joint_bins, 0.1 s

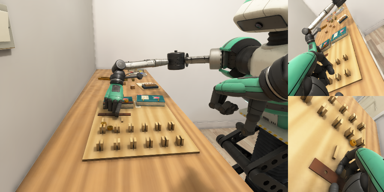R joints 96 32 -85 58 117 -67 -71, 657 -132 4, 9 0 -100, 4 100 1, 9, tips 18 30 106, 18 64 107, 6 44 66, -9 40 59, -21 40 54. L joints 93 97 -68 124 139 -66 -56, 393 239 159, 5 -26 -97, -20 94 -26, 23, tips 17 -20 106, 17 -73 107, 6 -43 74, -10 -40 66, -21 -39 59. Torso joints 149. Base. Camera 626 559 330, -12 -94 -32, -99 11 3

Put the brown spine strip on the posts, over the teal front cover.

130 129 129 129 128 127 130 0 128 128 128 128 128 128 128 128 128 128 128 128 128 128 128 128 128 128 128 128 128 128 63 128 128 128 128 128 128 128 128 128 128 128 128 128 128 128 128 128 128 128
